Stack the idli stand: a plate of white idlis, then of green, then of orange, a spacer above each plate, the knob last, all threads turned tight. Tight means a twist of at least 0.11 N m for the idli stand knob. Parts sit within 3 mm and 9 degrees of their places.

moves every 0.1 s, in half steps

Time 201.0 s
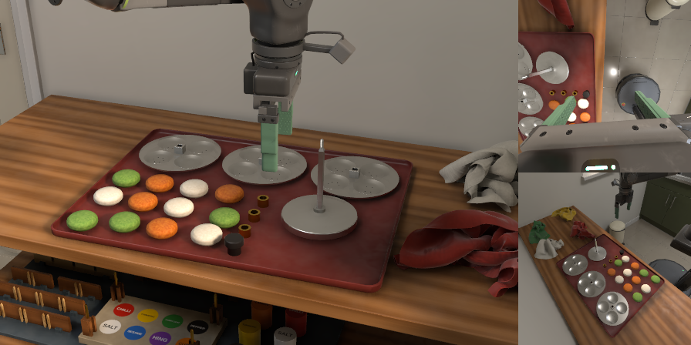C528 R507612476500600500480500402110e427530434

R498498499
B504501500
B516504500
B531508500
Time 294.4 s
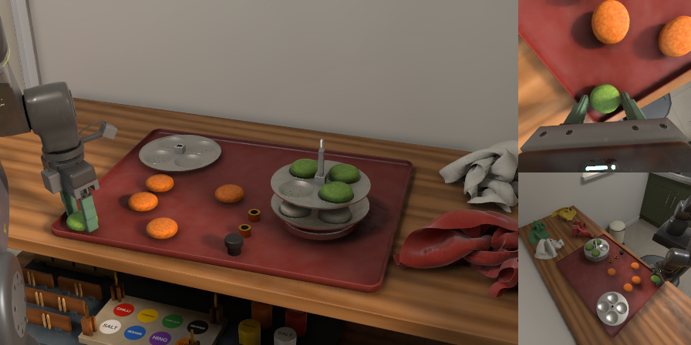C528 R419673527508599507567500426060e408539469

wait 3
R501500498500500500497
R501500498500500500496
hold
R501498498502500501497
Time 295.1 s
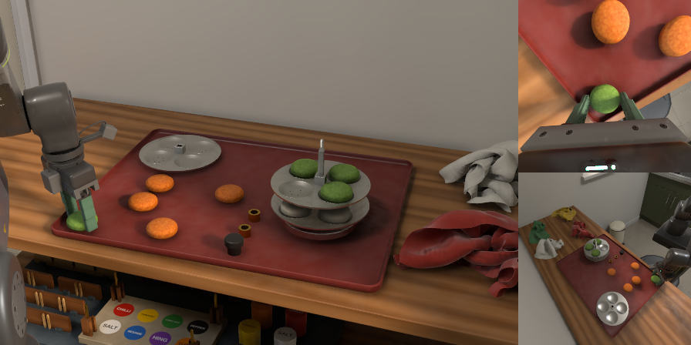C528 R419673527508599507567500426056e408539469

hold
R502498496
R502488496
R501470498
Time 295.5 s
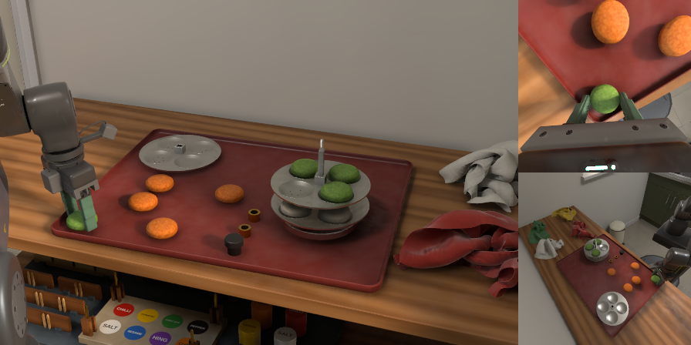C528 R419672526507599508567501426054e408539468

R510456498
R526448498500502500497
R555452495500504500496
R584460495500504500508
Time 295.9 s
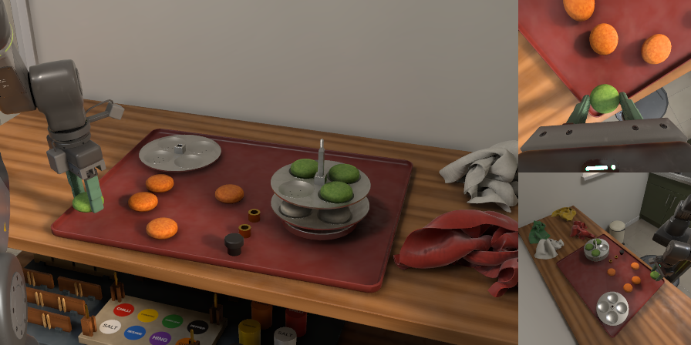C528 R425662526507599508566501425054e413533462

R603470494500506500500
R608476494500508500500
R608478494498508499508
R608480494499508497500
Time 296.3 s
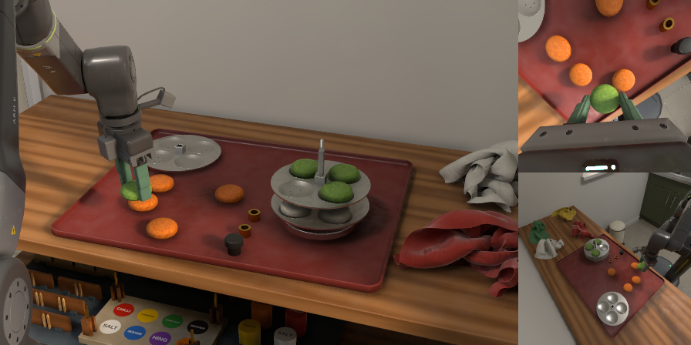C528 R448656526507600507562501421053e424532459

R608482494501508498508
R608480494500508500500
R608480494500508500500
R608482494501508498500
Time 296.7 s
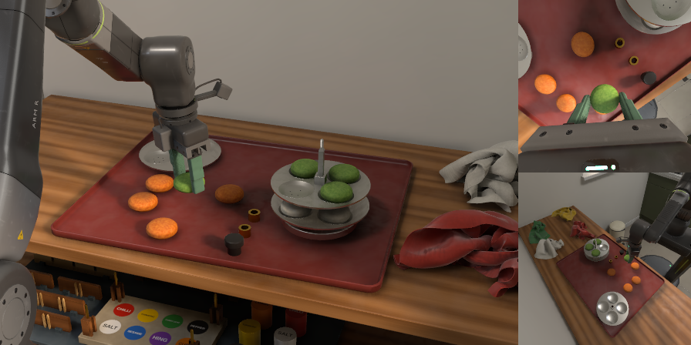C528 R472652525508600506557501418053e435533459

R608484494501508498500
R608482494500508500500
R608484494500510500500
R605488495499510497500
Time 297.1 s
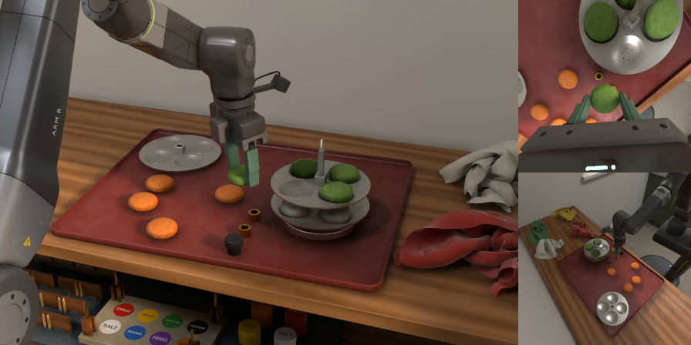C528 R496648524508600506551501414053e447536460

R600492495499508497500
R591502495500508500500
R565514497
R530526498501502498500
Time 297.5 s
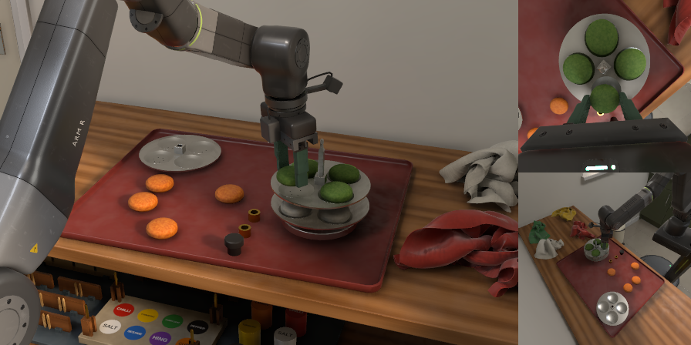C528 R516649523508600505546501411053e457542462

R507522499
R499510497
hold
hold
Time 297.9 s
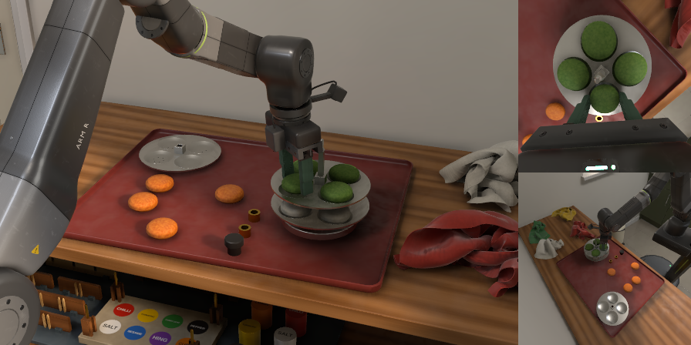C528 R517653523509599505546500411053e458543463

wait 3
R496498498
hold
hold
R498498499
hold
hold
R498502499
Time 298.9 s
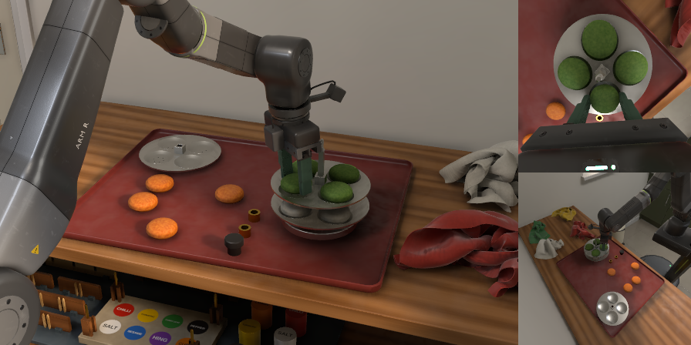C528 R516653523509599505546500411053e458543463

R498504499500502500510
R499504497
hold
hold
